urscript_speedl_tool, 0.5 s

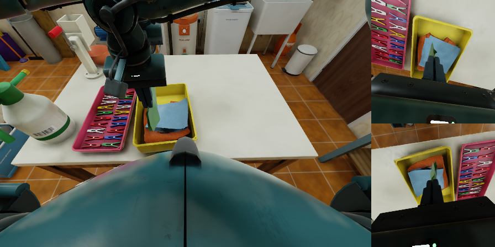R -100 266 254, -3 100 7, -99 -2 -13, 2. L -121 271 426, 2 100 -6, 99 -1 12, 2. Base. Head 0 55. Camera 1358, 0 82 57, 100 0 0

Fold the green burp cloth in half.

speedl(in_tool([0.002, 0.066, 0.027, 0.00, 0.00, 0.00]), a=5) # right
rq_move(243) # right
speedl(in_tool([0.002, -0.064, 0.040, 0.00, 0.00, 0.00]), a=5) # left
rq_move(245) # left
set_base([0.000, 0.000, 0.000])
set_head([0.00, 0.00])
